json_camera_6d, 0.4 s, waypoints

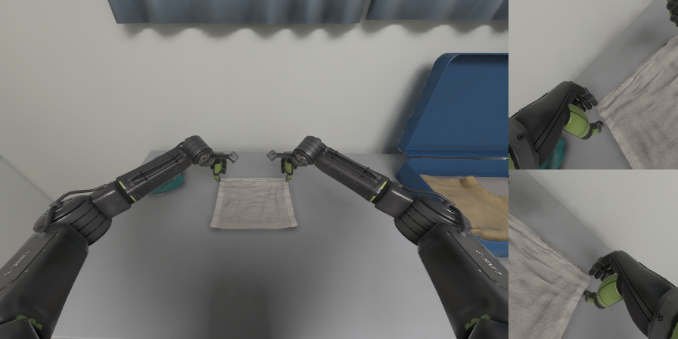R 126 20 729, -2 73 68, -10 -68 73, 34, tips 15 23 125, 21 71 125, 4 72 125, -13 71 122, -28 73 109. L -132 23 728, -1 74 67, -16 66 -73, 34, tips 14 -23 124, 21 -71 125, 4 -71 125, -13 -72 122, -28 -73 109. Base. Head 0 42. Camera 1343, 0 -74 -67
{"right": {"position": [0.126, 0.020, 0.729], "rotation": [-0.995, 0.055, -0.088, -0.102, -0.677, 0.729], "gripper": 0.034, "thumb": [0.015, 0.023, 0.125], "index": [0.021, 0.071, 0.125], "middle": [0.004, 0.072, 0.125], "ring": [-0.013, 0.071, 0.122], "little": [-0.028, 0.073, 0.109]}, "left": {"position": [-0.132, 0.023, 0.728], "rotation": [0.986, 0.117, -0.116, -0.164, 0.662, -0.731], "gripper": 0.034, "thumb": [0.014, -0.023, 0.124], "index": [0.021, -0.071, 0.125], "middle": [0.004, -0.071, 0.125], "ring": [-0.013, -0.072, 0.122], "little": [-0.028, -0.073, 0.109]}, "base": [0.000, 0.000, 0.000], "head": [0.000, 0.733]}

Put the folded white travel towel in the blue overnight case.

{"right": {"position": [0.085, -0.006, 0.702], "rotation": [-0.990, 0.086, -0.112, -0.141, -0.666, 0.732], "gripper": 0.034, "thumb": [0.015, 0.022, 0.125], "index": [0.021, 0.071, 0.125], "middle": [0.004, 0.072, 0.125], "ring": [-0.013, 0.072, 0.122], "little": [-0.028, 0.074, 0.109]}, "left": {"position": [-0.165, 0.032, 0.658], "rotation": [0.855, 0.351, -0.381, -0.518, 0.574, -0.634], "gripper": 0.034, "thumb": [0.015, -0.023, 0.124], "index": [0.021, -0.071, 0.125], "middle": [0.004, -0.071, 0.125], "ring": [-0.013, -0.072, 0.122], "little": [-0.028, -0.074, 0.109]}, "base": [0.000, 0.000, 0.000], "head": [0.000, 0.733]}
